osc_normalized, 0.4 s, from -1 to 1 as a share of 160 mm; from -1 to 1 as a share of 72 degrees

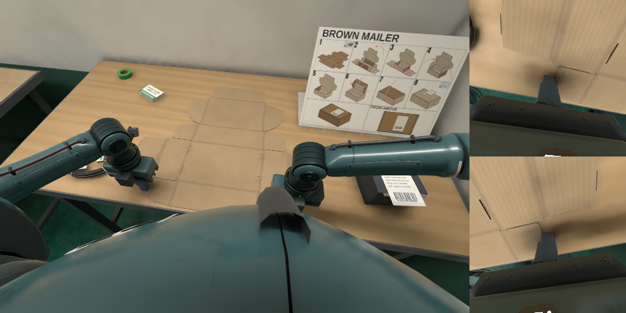R 347 -91 12, -1 -1 -100, 1 -100 1, 0. L 345 310 12, -1 1 -100, 0 -100 -1, 0. Base. Head 9 54. Camera 100 11 553, 58 9 -81, 16 -99 0

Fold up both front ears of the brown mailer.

[0.000, 0.022, 0.038, 0.000, 0.000, 0.000, 1.00, 0.000, 0.000, 0.000, 0.000, 0.000, 0.000, 1.00, 0.000, 0.000, 0.000, 0.000, 0.000]
